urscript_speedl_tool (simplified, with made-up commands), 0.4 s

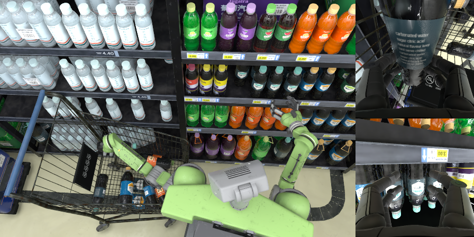R 433 1316 766, -22 25 94, -97 0 -22, 60, tips 18 -38 147, 18 38 147, -18 37 147, -18 -37 147. L -512 1695 714, -34 90 27, -1 28 -96, 52, tips 18 32 146, 18 -36 146, -18 -38 146, -18 34 146. Base. Camera 2432, -5 88 47, 100 5 0

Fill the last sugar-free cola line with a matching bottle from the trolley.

right: speedl(in_tool([-0.072, 0.000, -0.018, 0.00, 0.00, 0.00]), a=5)
right: rq_move(134)
right: set_thumb([0.000, 0.000, 0.000])
right: set_index([0.000, 0.000, 0.000])
right: set_middle([0.000, 0.000, 0.000])
right: set_ring([0.000, 0.000, 0.000])
left: speedl(in_tool([-0.024, -0.023, -0.069, 0.00, 0.00, 0.00]), a=5)
left: rq_move(179)
left: set_thumb([0.000, 0.000, 0.000])
left: set_index([0.000, 0.000, 0.000])
left: set_middle([0.000, 0.000, 0.000])
left: set_ring([0.000, 0.000, 0.000])
set_base([0.000, 0.000, 0.000])
